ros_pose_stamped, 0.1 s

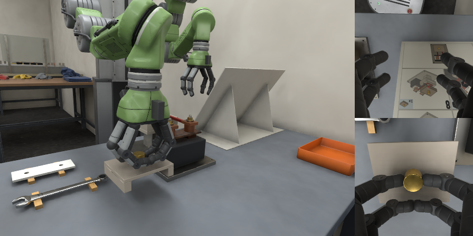R 575 -134 74, -1 0 -100, -22 98 0, 18, tips 18 -17 131, 18 17 131, -18 6 126, -18 -7 126. L 250 190 168, 0 0 -100, -20 98 0, 72, tips 18 44 146, 18 -44 147, -18 -44 147, -18 44 147. Base. Camera 948 -262 271, -86 45 -25, 46 89 5
right_pose: {position: {x: 0.5747, y: -0.1338, z: 0.0740}, orientation: {x: 0.109, y: -0.994, z: -0.001, w: 0.007}}
right_gripper: {position: 0.0180}
right_thumb: {thumb_x: 0.0185, thumb_y: -0.0173, thumb_z: 0.1312}
right_index: {index_x: 0.0184, index_y: 0.0167, index_z: 0.1310}
right_middle: {middle_x: -0.0184, middle_y: 0.0064, middle_z: 0.1262}
right_ring: {ring_x: -0.0184, ring_y: -0.0066, ring_z: 0.1264}
left_pose: {position: {x: 0.2499, y: 0.1899, z: 0.1678}, orientation: {x: 0.100, y: -0.995, z: 0.002, w: 0.001}}
left_gripper: {position: 0.0722}
left_thumb: {thumb_x: 0.0184, thumb_y: 0.0444, thumb_z: 0.1461}
left_index: {index_x: 0.0184, index_y: -0.0439, index_z: 0.1467}
left_middle: {middle_x: -0.0184, middle_y: -0.0439, middle_z: 0.1467}
left_ring: {ring_x: -0.0184, ring_y: 0.0439, ring_z: 0.1466}
base: {forward: 0.0000, left: 0.0000, turn_left: 0.000}

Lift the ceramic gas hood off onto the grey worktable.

right_pose: {position: {x: 0.5898, y: -0.1423, z: 0.0470}, orientation: {x: 0.108, y: -0.994, z: 0.000, w: -0.001}}
right_gripper: {position: 0.0031}
right_thumb: {thumb_x: 0.0185, thumb_y: -0.0088, thumb_z: 0.1268}
right_index: {index_x: 0.0184, index_y: 0.0020, index_z: 0.1230}
right_middle: {middle_x: -0.0184, middle_y: 0.0034, middle_z: 0.1244}
right_ring: {ring_x: -0.0184, ring_y: -0.0044, ring_z: 0.1253}
left_pose: {position: {x: 0.2497, y: 0.1901, z: 0.1676}, orientation: {x: 0.100, y: -0.995, z: 0.003, w: 0.001}}
left_gripper: {position: 0.0725}
left_thumb: {thumb_x: 0.0184, thumb_y: 0.0438, thumb_z: 0.1466}
left_index: {index_x: 0.0184, index_y: -0.0440, index_z: 0.1464}
left_middle: {middle_x: -0.0184, middle_y: -0.0440, middle_z: 0.1464}
left_ring: {ring_x: -0.0184, ring_y: 0.0440, ring_z: 0.1464}
base: {forward: 0.0001, left: 0.0000, turn_left: 0.000}
